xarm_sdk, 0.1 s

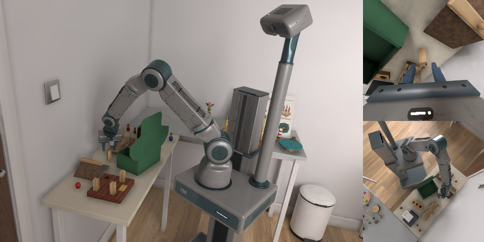R 219 -541 73, -18 -37 -91, 90 -45 0, 42. Base. Camera 953 546 758, -71 -60 -37, -67 74 9
arm.set_servo_cartesian([219.1, -541.3, 73.5, -180.0, 24.3, 63.5])
arm.set_gripper_position(325)
base.move(0.0, 0.0, 0.0)

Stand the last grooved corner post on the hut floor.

arm.set_servo_cartesian([219.1, -541.3, 53.3, -179.9, 24.4, 63.7])
